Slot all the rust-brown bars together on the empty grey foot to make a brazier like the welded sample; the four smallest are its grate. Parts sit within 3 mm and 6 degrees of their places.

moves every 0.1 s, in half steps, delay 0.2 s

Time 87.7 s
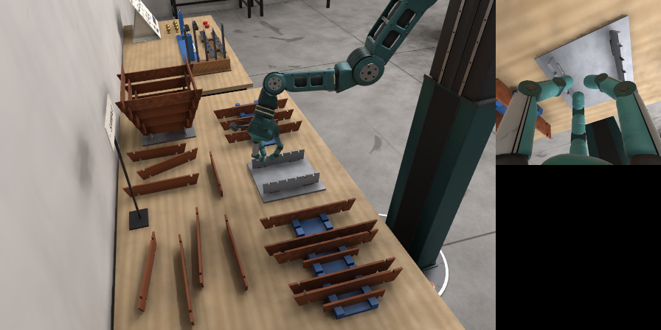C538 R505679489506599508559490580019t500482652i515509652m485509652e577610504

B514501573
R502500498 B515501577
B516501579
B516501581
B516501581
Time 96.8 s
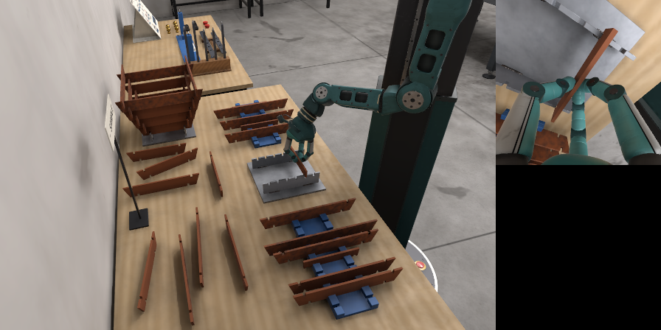C538 R534693506498600499596502526000t500487652i505503651m495503651e607619478

R498510500
hold
hold
R500502500t500521489i477487482m523487482
Rt500507497i492495495m508495495
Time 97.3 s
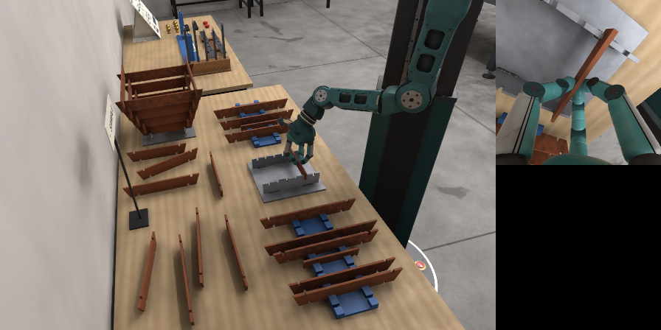C538 R534695506498600499597502526000t500487652i505503651m495503651e606619478

Rt500499500i501500500m499500500
Rt500499500
Rt500499500i501501500m499501500
Rt500498499i501501499m499501499
Rt500495499i506503499m494503499
Rt500492499i510506500m491505500
Rt500496500i511506501m490506501
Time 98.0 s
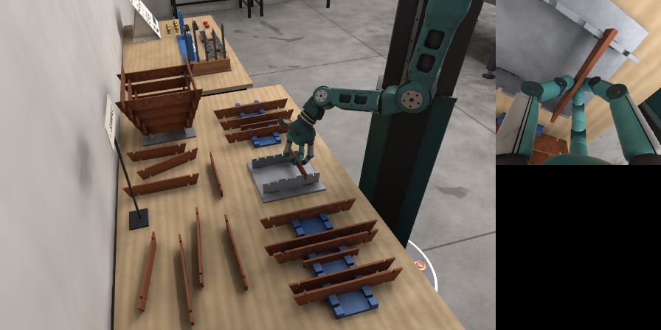C538 R534696506498600499597502526006t500483653i508504652m492505652e606619478

Rt500500501i506503501m494503501
Rt500503501
hold
hold
hold
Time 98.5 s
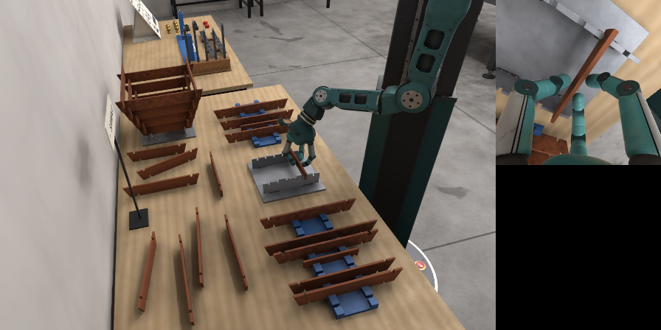C538 R534696506498600499597502526024t500479653i518510652m483510652e606619478

R502474498t500502499i498499500m502499500
R503450490500496498500t500504498i497498499m503499499
R506452457502480498500t500507497i493496497m507496497
R509466420502462498500t500501500i499500500m501500500
R512480397501452496500t500502500i496498499m503498499
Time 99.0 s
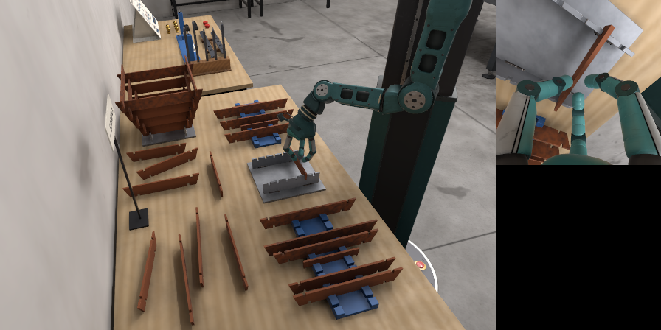C538 R534689504498600500596502529019t500483652i516509652m485509652e608619477

R511492387501448496500t500497502i502501502m497502502
R512500385501446496500
R512502385499446496500
R512504385499446496500
R512504385502446498500
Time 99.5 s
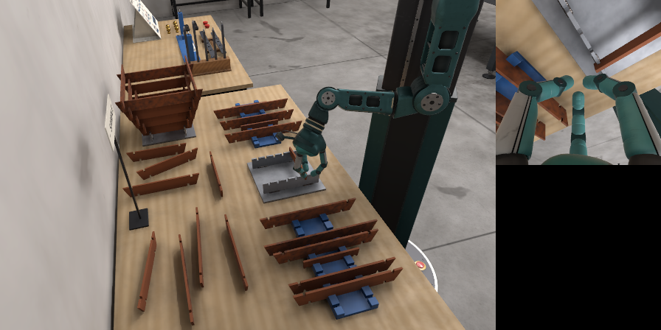C538 R538685475502600503572497569017t500483652i514508652m485509652e614619475

R514502385502446498500
R512502385500446498500
R512504385500446498500
R512504383502446498500
R512504385502448500500
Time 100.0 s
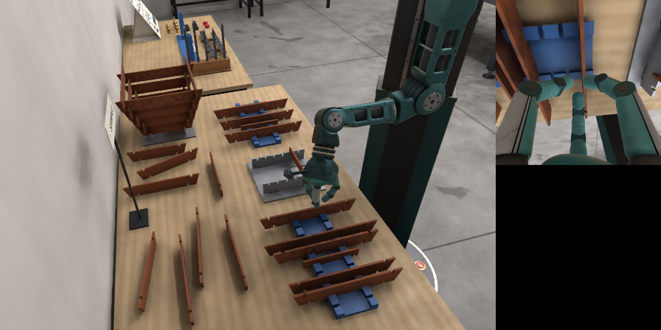C538 R542686444502600507528493596018t500483653i515508652m484509652e610619476

R511506391502450500500
R511510404502456498500
R509514420500464498500
R507522447498476500500
R502528473498486500500
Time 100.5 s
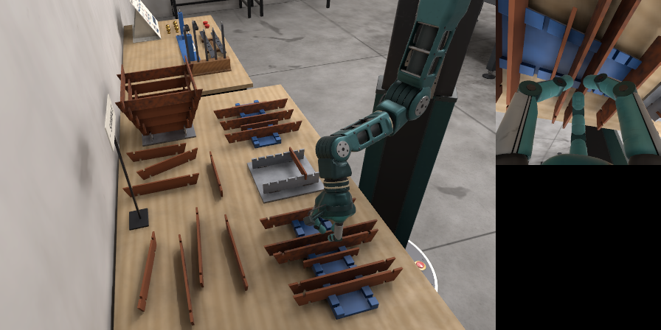C538 R545688416498599511483489598018t500483653i515508652m484509652e596618467

R501518490
hold
R500500500
hold
R500502500
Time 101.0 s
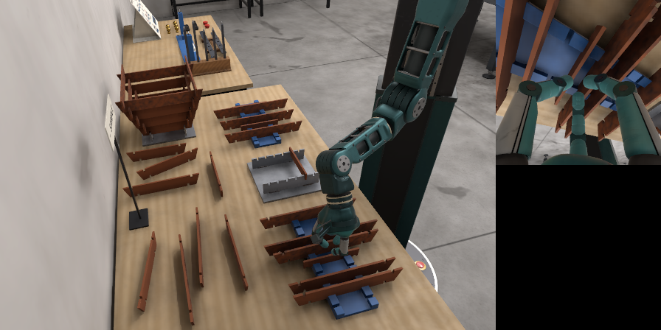C538 R546692411497599510474490596018t500483653i515509652m484509652e592616462

R500510500
R500520500
R500528500
R500534500
R500530500
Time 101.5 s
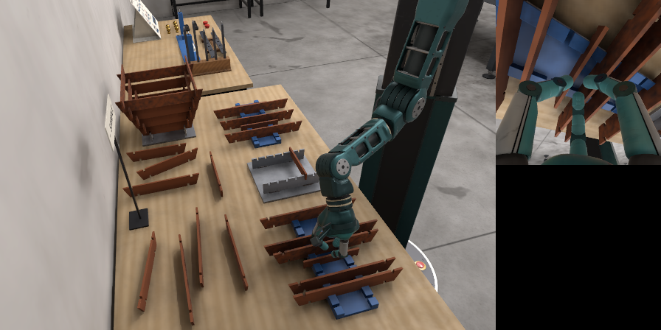C538 R546696411498599510474490596018t500483653i515508652m484509652e592616462

R500522500t500503500i498499500m502499500
R500514500t500505500i496498500m504498500
Rt500506500
R500502500t500501500i496497500m504498500
Ri495497500m504498500
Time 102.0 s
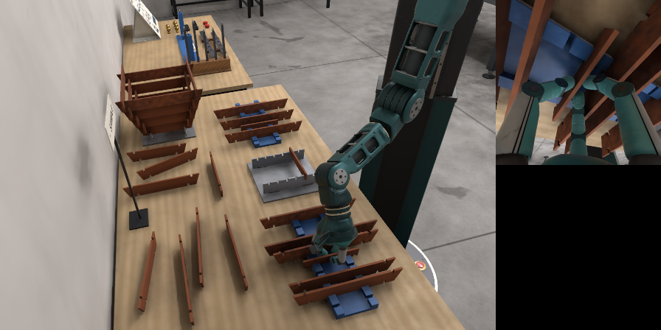C538 R546702411497599510474490596013t500486653i513507653m487508652e589615460

Rt500499499m504497500
Ri494497499m505497500
Ri494497499m505497499
Rt500506497i493496496m506497496
Rt500517492i483490488m516490488
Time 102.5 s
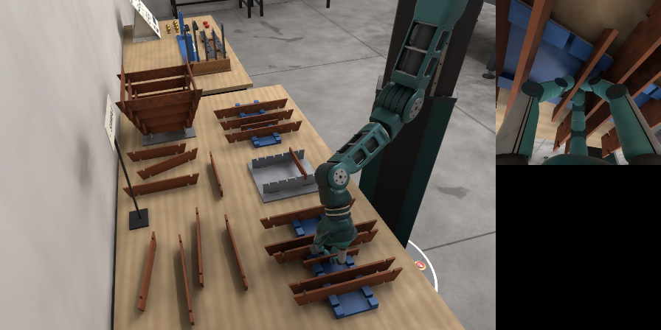C538 R546702411497599510474490596007t500484653i508505653m491505653e589615460

Rt500525485i473484476m527485477
Rt500527484i470483473m529483475
hold
hold
Rm527484476
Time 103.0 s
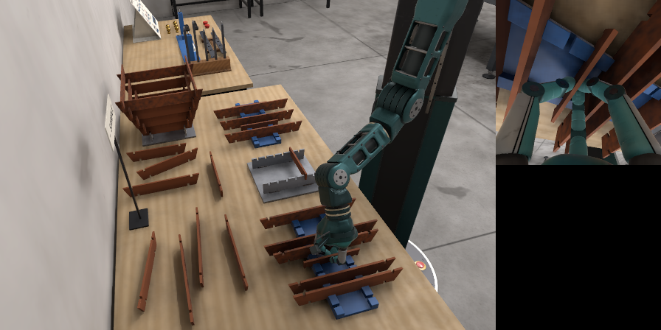C538 R546702410497599510474490596001t500487652i505503651m495503651e589615460

hold
R498496500
hold
hold
hold
R500472502
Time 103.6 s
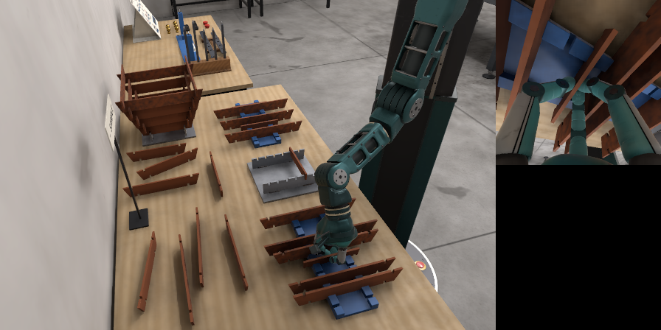C538 R545702410497599510474490596001t500487652i505503651m495503651e589615460

R500444502
R500430502
R502428500
R502440500
R500456500
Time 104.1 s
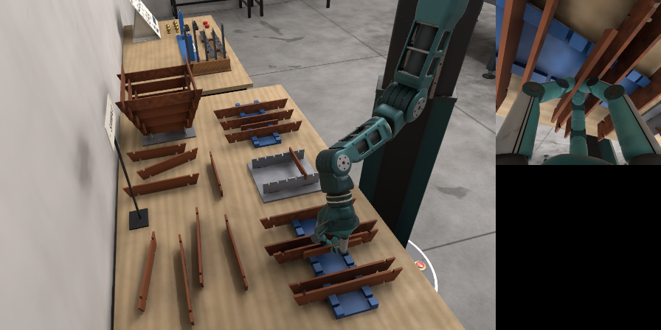C538 R545690411497599510474490596001t500487652i505503651m495503651e592616462

R498476498
hold
hold
hold
hold
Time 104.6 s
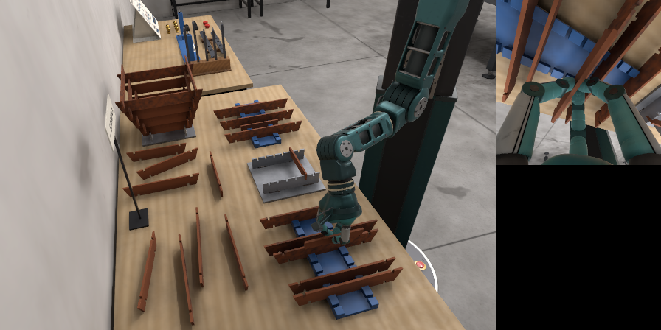C538 R545682411497599510474490596001t500487652i505503651m495503651e594617463

hold
R502500500
hold
hold
R500500500
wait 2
B498500500
B491500501
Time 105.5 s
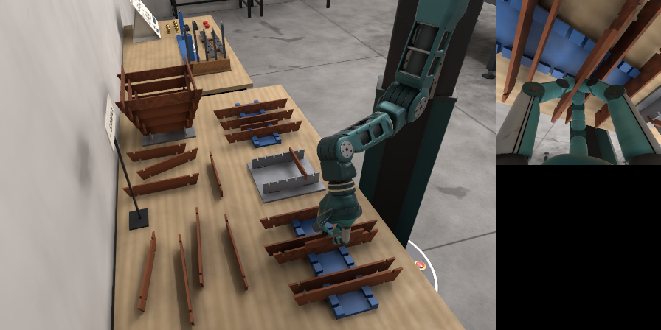C538 R546683410497599510474490596001t500487652i505503651m495503651e594617463

B481500502
B470500503
B461500504
B453500506
B447500507
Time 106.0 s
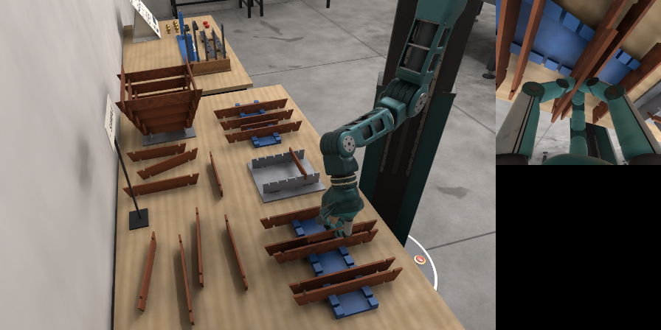C538 R549683419497599510474489596001t500487652i505503651m495503651e596617470

B441500507
B437499507
B434499507
B433500506
B434500506
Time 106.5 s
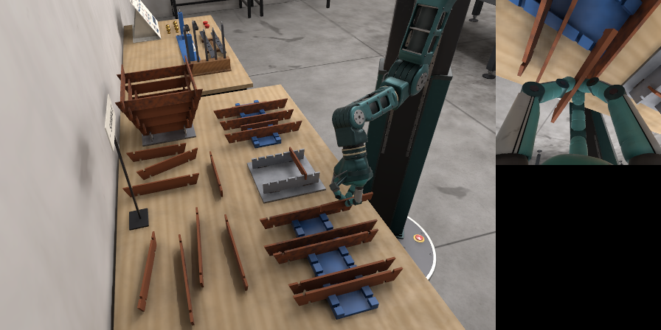C538 R562683447497599510471490595001t500487652i505503651m495503651e607617498

B436499508
B440499507
B445500504
B451500503
B459500505
